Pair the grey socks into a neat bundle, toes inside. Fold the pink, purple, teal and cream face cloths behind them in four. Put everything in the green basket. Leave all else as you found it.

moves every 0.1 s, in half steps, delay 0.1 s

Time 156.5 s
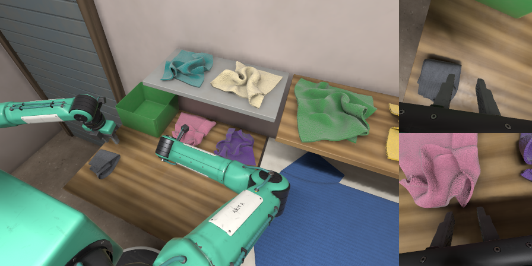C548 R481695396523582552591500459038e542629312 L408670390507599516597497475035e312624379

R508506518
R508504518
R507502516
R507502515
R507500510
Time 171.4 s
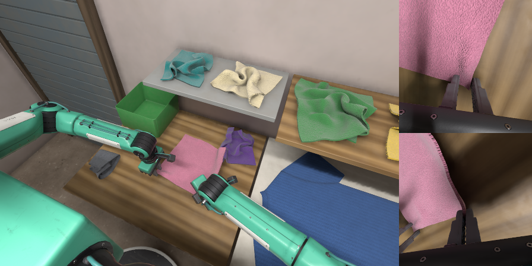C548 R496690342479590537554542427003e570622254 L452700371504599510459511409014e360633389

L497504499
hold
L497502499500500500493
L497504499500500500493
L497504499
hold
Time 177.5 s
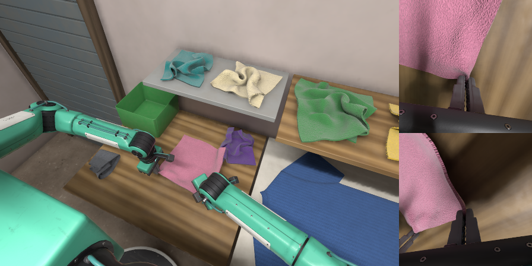C548 R497689341478591535548541423003e570621254 L451698370505599511459512410004e360633389

R501486487486522513500 L486464480502500499500
R499484487485524511500 L486464478
R496484486483524510500 L487468475
R493484485484524507500 L484472474498500501500
R494484483485526505500 L483474473495500502500
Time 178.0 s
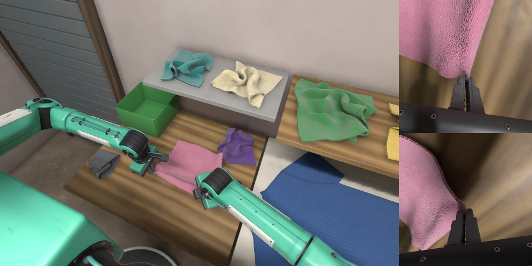C548 R497685338475593526526532409003e571620253 L448689365506599512459513410004e358630390

R493484479482526504500 L482474471495500504500
R489486476482526504500 L483474468495500504500
R488486474484528503500 L481476469495500502500
R488484473482528504500 L481478467495500502500
R487482471483526506500 L480478465495500502500
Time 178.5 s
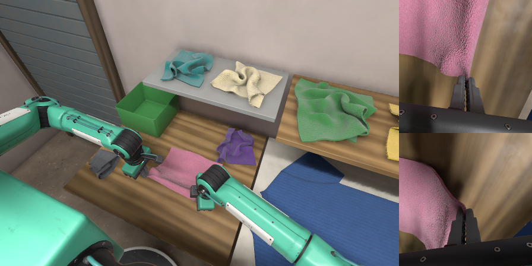C548 R494682332477596517501518402003e571620254 L444682357503600507459508409004e358629391

R488484468483526506500 L479480463495500502500
R486484465482526504500 L478482462495500502500
R484484465482526504500 L478484462494500505500
R485484467484524503500 L480488465
R487486471487520501500 L484492470496500502500
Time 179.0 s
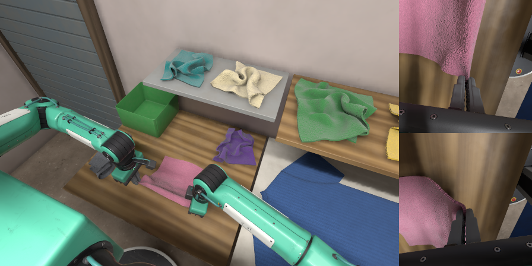C548 R491677323475596507476501403003e571620254 L439677346501600502458502409004e358629391

R492492477492514501500 L487494477496500502500
R493494485494508501500 L492496486
R497496493496504500500 L495498494
hold
hold
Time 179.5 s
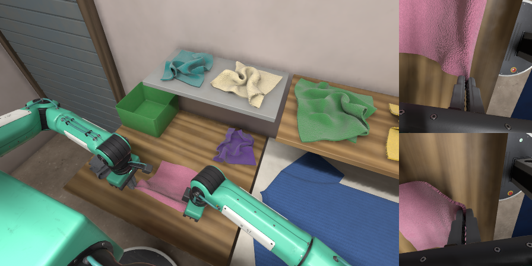C548 R489676319474596503467494406003e571620253 L437676342500600500458500409004e359630390

R503498503500502500500 L499498503498500501500
R503496507498504501500 L501496506496500502500
R507496515495506502500 L504494514495500502500
R510494522493510503500 L509492520491500504500
R511494528489514505500 L513492525489500505500e503484507
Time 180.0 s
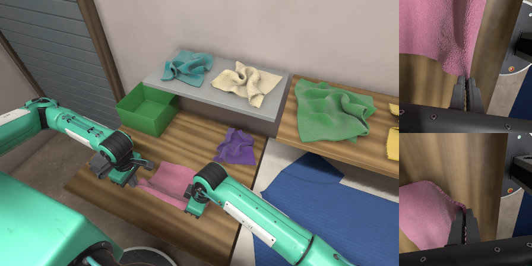C548 R490675321472596502463491407003e571620254 L438675344499600497458496409004e358630390

R512494532487516506500e500496524 L514492526487500506500
R513494534487516506500 L512494527487500506500
R512496532490516507500 L512494527487500506500
R511498530490516507500 L513496529487500506500
R514498531490516507500 L512498527487500506500
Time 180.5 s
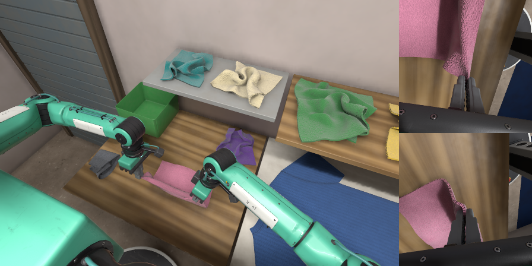C548 R493674330466594495451478415003e571619259 L443674352493599484459483410004e359627392

R514500531487516506500 L512502527487500506500
R512504532489514505500 L512504527489500505500
R512508532490514507500 L511506528489500505500
R513510529490516507500 L511510528489500505500
R515512528489516505500 L512514527489500505500
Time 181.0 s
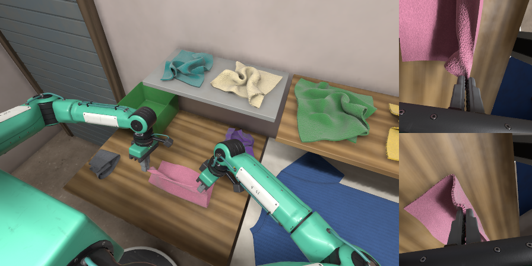C548 R498675339458590491442466426003e569621264 L446675360488596473460470413004e362627392

R515514528489514505500 L512514526489500505500
R513514529490514507500 L510514526489500505500
R512514527490516507500 L509514525487500506500
R512518526489516505500 L509516525487500506500
R512520526487516506500 L511518524489500505500
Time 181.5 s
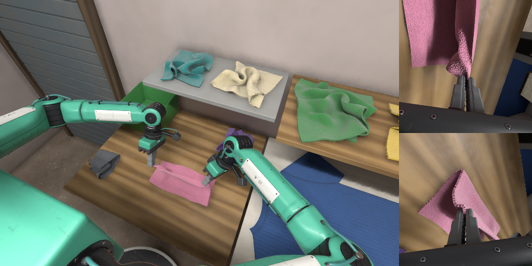C548 R502679348451586488435455440003e567624269 L450680367483591462462458417004e366628391

R512522526487516506500 L510520522487500506500
R511524524488516508500 L507522521487500506500
R510524522490516507500 L507524521487500506500
R509522520489518505500 L508526518487500506500
R507522516489516505500 L506528517489500505500
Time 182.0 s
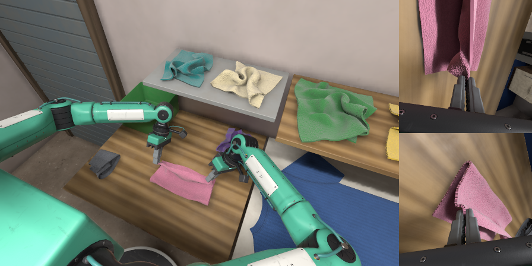C548 R505686355443581486430444456003e564628273 L453686374478584451465446423004e372631389

R507524515492512506500 L504528514491500504500
R506522513493510503500 L502526510493500503500
R504518509493510503500 L501524508495500502500
R502510504495508502500 L500516504496500502500
R501504502 L499510503
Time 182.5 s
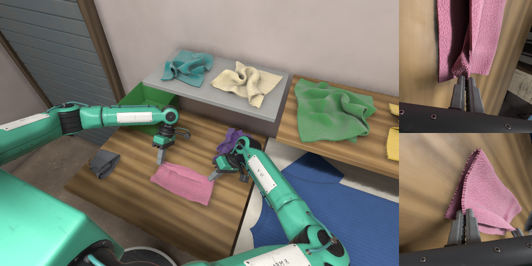C548 R507692359438577486429437468003e562632276 L454694377475579444467439428004e378634387

R498500501 L498504501498500501500
hold
hold
hold
R499498498500500500517 L497498499500500500516
hold
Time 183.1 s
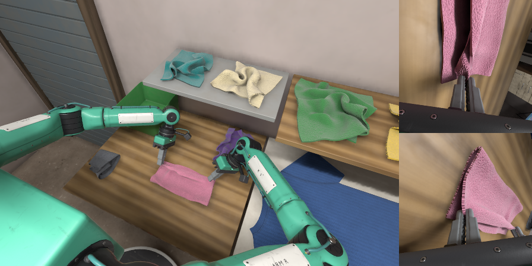C548 R507693359438577486429437469003e561632277 L455695377474578444468438429004e379635386

hold
hold
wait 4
R496498500
hold
hold
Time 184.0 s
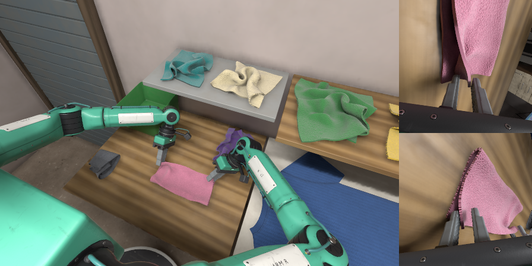C548 R507693359438577486429437469020e561632277 L455695377474578443468438429020e379635386

hold
R503492501 L501492502
R508486503 L503486507
R514478507 L506478517
R520470511 L508472523
R520468506503496497500 L507468521504496500500e509476509
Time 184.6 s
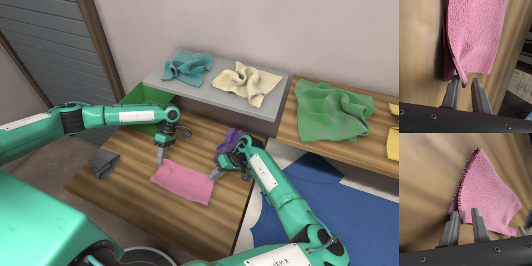C548 R509690360438577486429437469020e562631277 L456692379474578443468438429020e381633387

R518472501506488493503 L504470514511490500503e494478511
R514478496509480487500 L499476507514486498500e481484511
R508482494512474483500 L497480503519482498500
R508482494514472483500 L495480502521480497500
R508482494514472483504 L493482503521480497505
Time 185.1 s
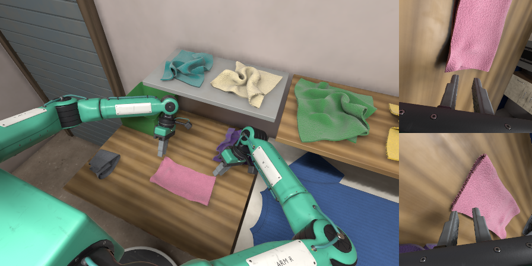C548 R514684360447583484429446455023e564626278 L457685383480584450475446419023e377628390

R508484494512472483500 L489482505521478497500
R508486494512472483500 L489482505521478497500
R506486493514472483500 L487484506520480500500
R507486492514470483505 L485486505520480500504
R507488490512472483500 L481488502521480497500
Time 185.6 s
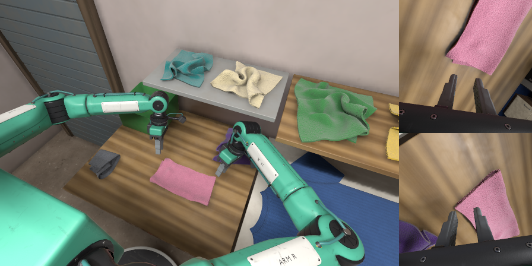C548 R517680359466593484437465431027e565621279 L455681385490593465492465407028e368625392

R502488490514472483500 L477488504521480497500
R499488487514472483500 L475488503520480500500
R498490486512472483504 L474490501520480500504
R500492485514472483500 L473492499521478497500
R497494484514472483500 L471494498521480497500
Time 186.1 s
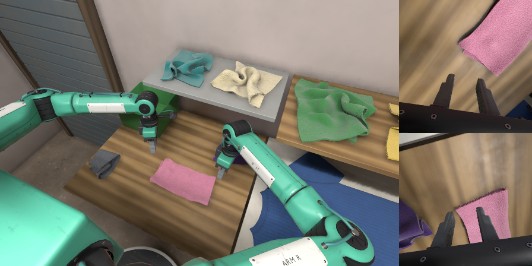C548 R518678356485598490454484412036e567618277 L449678386497599483510484402036e358623393

R494496483511474486500 L470496496519482498500
R494496483509478487500e506488493 L472498497515484500500
R496496486507486490500 L480498496511488500500
R497498493504492494500 L488498497506494499500
L493500499503498501500
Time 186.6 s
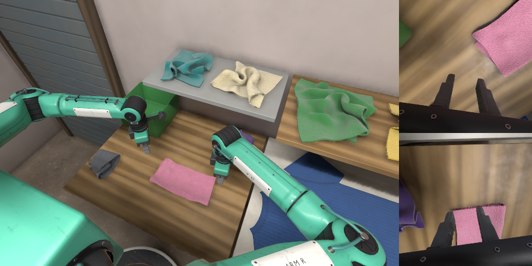C548 R517677352499600499473499404036e569615274 L443677385500600499526499403036e350622393

R497498497502498499500
L499498498
hold
hold
hold
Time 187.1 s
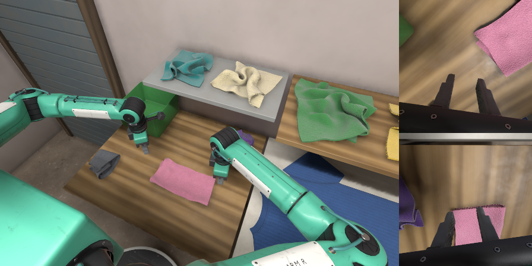C548 R517677351500600500475500403036e569615274 L442677385500600500527500404036e349622393

R506498493500498500500 L506498495500496500500
R513494485500492500500 L517498488500492500500
R523490472500486500500 L531498477500486500500
R533488461500480500500 L546500470500480500500e551510501
R541486451498474501500 L560502462500474500500e565512499
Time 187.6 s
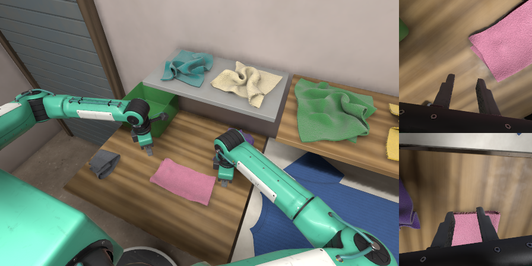C548 R521676347500600500483500401036e570614270 L447677382500600500535500406036e354623393

R548484445498470501500 L569502458500470500500
R548482445500468500500 L570504455499468498500
R548482445500468500500 L570506455499468498500
R544484447498468501500 L569508458500468500500
R543486450498468501500 L569508458500468500500
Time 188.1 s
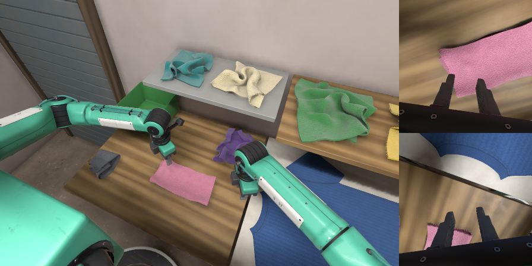C548 R534672333500600500512500401036e574606251 L467679371500600500560500420036e373628390

R540488453500468500500 L567508459501468497500
R538488452499468498500 L567508459502468499503
R536488453499468498500 L567510459502474504500e581506470
R537488455498468501500 L570510455502480505500
R537488455498468501500 L572512454505482506500
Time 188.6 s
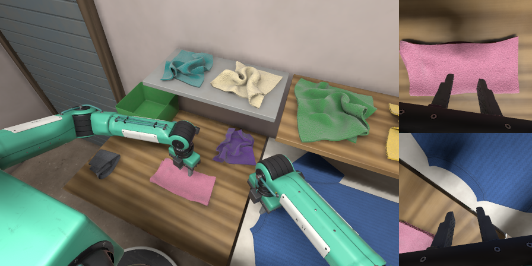C548 R546670320500600500542500409036e574600234 L486682360498600501580502440039e395633383

R533490456500468500500 L571516457505480506500
R530490460500468500500 L563518460505480506500
R525492469500470500500 L551518468505482506500
R521494478499474498500 L534520478504486505500
R515496484497478499500 L518522487503490503500
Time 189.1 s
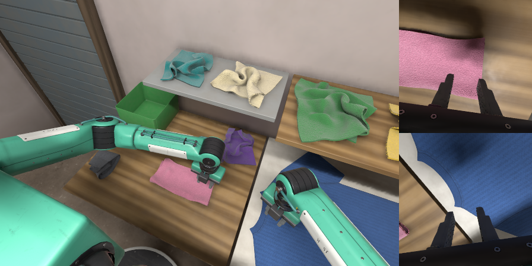C548 R555668310499600500567501426036e572594221 L504687349490599504589511456039e417633370

R509498491498484501500 L508526494
R506498495500488500500 L505528498
R505498496500492500500 L503526497
R503498497500494500500 L501524497
R501498497 L497518499e503500497
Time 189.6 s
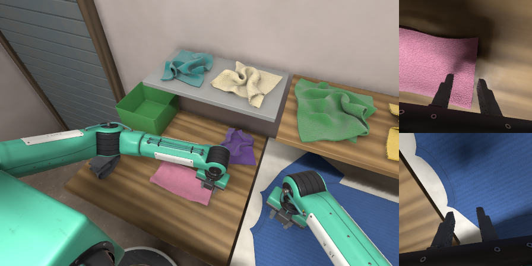C548 R558668308499600500576500435036e572593218 L506695348489599505590512459039e421636365

R499498498499498498500 L497510499
hold
hold
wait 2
L497502499
L497504499
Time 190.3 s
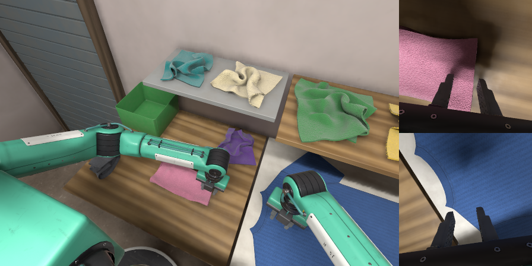C548 R558668308500600499577500436036e572593218 L507697348489599505590512458039e421636364

L496504500
L496504500
L497504499
L497504499
L497504499
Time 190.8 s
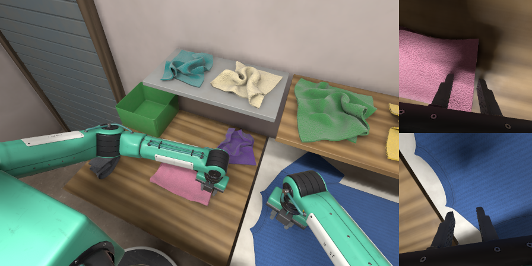C548 R558668308500600499577500436036e572593218 L506699348489599505590512459039e421637364

L497504499
L497504499
hold
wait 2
L497502499499498498500
hold
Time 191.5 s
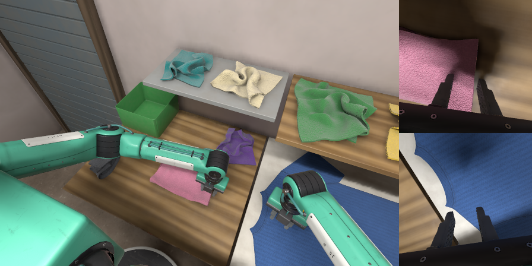C548 R558668308500600499577500436036e572593218 L506700348489599505590513458039e421637364

L496504500
hold
L497504499500500500500
hold
hold
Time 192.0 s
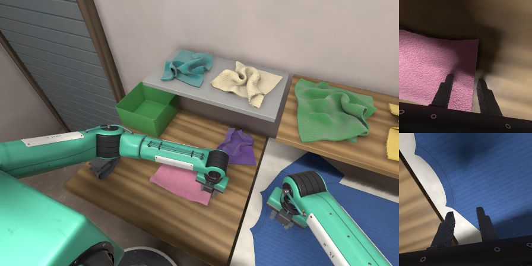C548 R558668308500600499577500436036e572593218 L506700348489599505590512459039e421637364

L497502499499500498494
hold
L497504499
L497504499500500500500
L497502499500500500493
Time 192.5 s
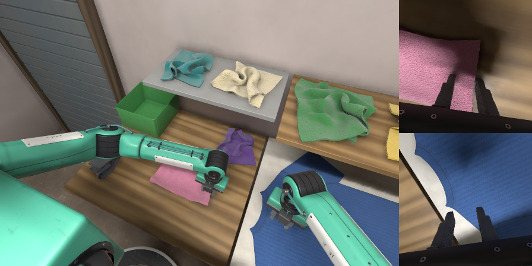C548 R558668308500600499577500436036e572593218 L506700348489599505590512459033e421637364

hold
hold
hold
L499504498499500498493
hold
hold
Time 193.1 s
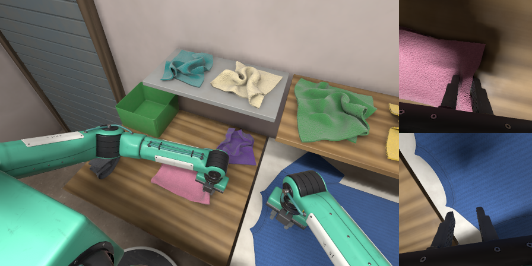C548 R558668308500600499577500436036e572593218 L506700348489599505590513459021e421637364

hold
L499502498499500498492
hold
L497504499
hold
L497504499500500500492
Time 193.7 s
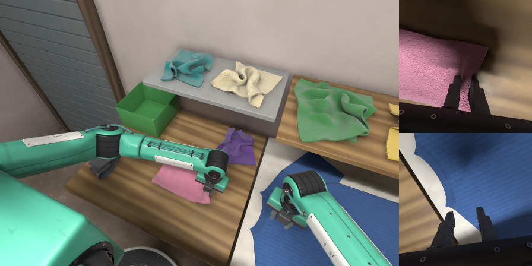C548 R558668308500600499577500436036e572593218 L506700348489599505590512459016e421637364

L497504499500500500492
L499504498499500498493
L499502498499500498493
L497504499499500498494
hold
hold
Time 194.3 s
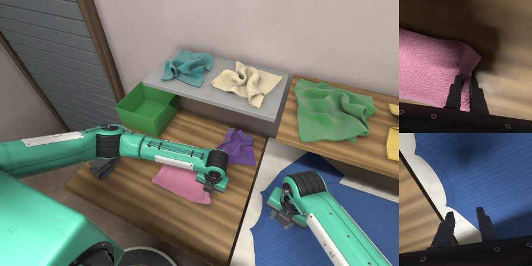C548 R558668308500600499577500436036e572593218 L506700348489599505590512459013e421637364

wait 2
L497496499
L496492500498500496500
L494484501498500495500
L492472501497500493500
L489462505496500491500
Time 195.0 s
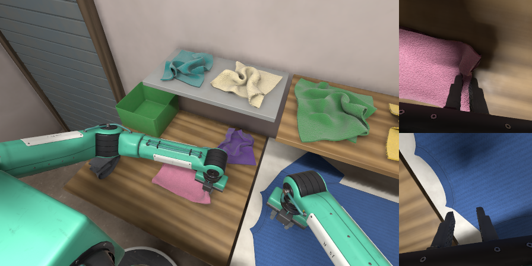C548 R558668308500600499577500436036e572593218 L506698348491599504591510459012e419638365

L485460507496500491500
L481462506496500491500
L481464506495500489500
L479468507494500487500
L475468509494500487500
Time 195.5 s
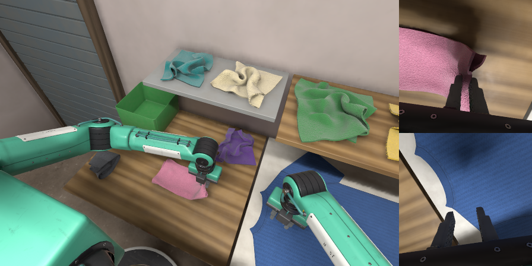C548 R558668308500600499577500436036e572593218 L502688350500600500591500459012e411637372

L472470511493500485500
L468470512492500486500e451500527
L465474514492500486500
L465476514493500485500
L465484514493500485500
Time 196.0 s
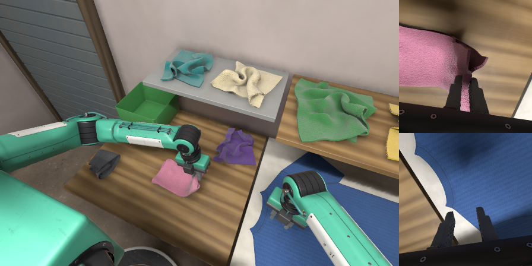C548 R558668308500600499577500436036e571593218 L495680353514599494590485459012e397638379

L465488516493500485500
L465496514493500485500
L463498515493500485500
L463500515493500484500
L461502516493500484500
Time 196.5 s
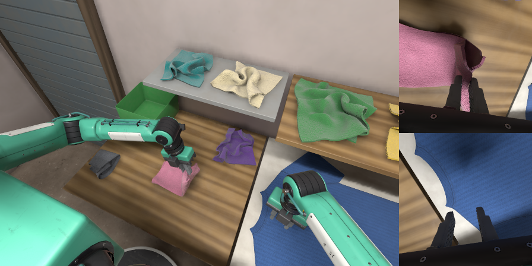C548 R558668308500600499577500436036e571593218 L485678357527595488587470461013e381642382

L463502515493500484500
L463502515493500484500
L465504514493500485500
L465508516493500485500
L466514513493500484500
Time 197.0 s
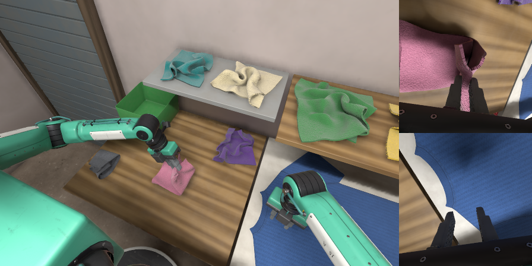C548 R558668308500600499577500436036e571593218 L476679362541589481581455463013e362647381

L466518513493500484500
L468520512493500484500e442508484
L472524511493500484500
L476528511493500485500
L478528510495500489500
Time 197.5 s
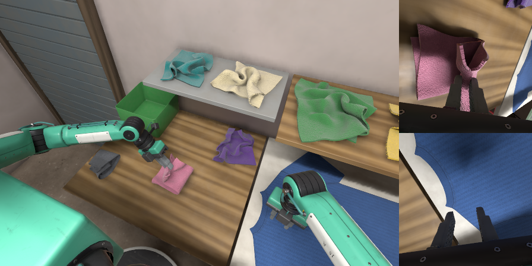C548 R558668308500600499577500436036e571592218 L468684365554580475573441467013e345650376

L483528506496500491500
L486526504499500492500
L490520502499500494500
L494512501498500496500
hold
